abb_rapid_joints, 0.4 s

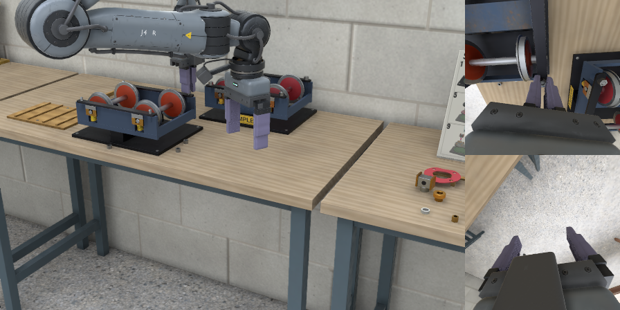R joints -50 1 -1 137 2 -87 -1, 160 -246 210, 0 0 -100, 0 -100 0, 94. L joints 46 61 -90 101 -54 -26 47, 327 343 133, -1 0 -100, 96 28 -1, 12. Torso joints 697. Base. Camera -439 -1191 638, 47 79 -39, 86 -52 0
T_ROB_R: MoveAbsJ [-50.1,0.6,-0.7,137.2,2.3,-87.1,-1.2], vmax, fine, tool0;
T_ROB_R: g_MoveTo 94.0;
T_ROB_L: MoveAbsJ [45.8,61.4,-89.9,100.9,-53.5,-26.0,47.3], vmax, fine, tool0;
T_ROB_L: g_MoveTo 12.1;
Set_torso [696.9];
Set_base [0.0,0.0,0.0];

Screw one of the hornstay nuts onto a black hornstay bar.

T_ROB_R: MoveAbsJ [-50.1,0.5,-0.6,137.3,2.3,-87.1,-1.3], vmax, fine, tool0;
T_ROB_L: MoveAbsJ [51.6,61.4,-97.9,101.7,-50.7,-24.7,-0.1], vmax, fine, tool0;
T_ROB_L: g_MoveTo 9.0;
